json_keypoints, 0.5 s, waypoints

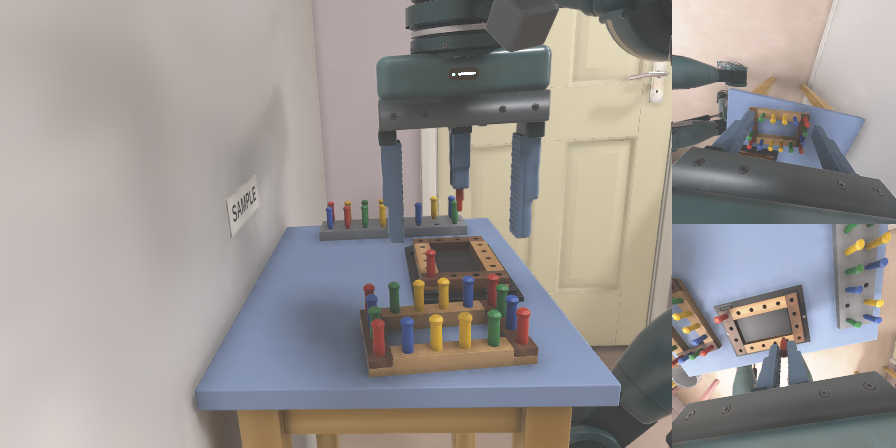R 348 -131 860, 0 -1 -100, 0 -100 1, 11. L 399 168 891, 0 1 -100, 100 0 0, 80. Base. Camera 456 524 1001, 9 -95 -29, -99 -7 -7
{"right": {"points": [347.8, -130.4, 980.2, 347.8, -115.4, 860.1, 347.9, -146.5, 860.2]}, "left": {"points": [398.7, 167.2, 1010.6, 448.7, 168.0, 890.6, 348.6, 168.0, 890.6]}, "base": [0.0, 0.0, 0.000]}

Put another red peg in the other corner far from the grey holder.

{"right": {"points": [322.8, -34.4, 941.1, 322.6, -24.3, 821.1, 322.6, -44.4, 821.1]}, "left": {"points": [399.3, 167.4, 1010.7, 449.0, 168.0, 890.5, 348.9, 168.0, 890.8]}}
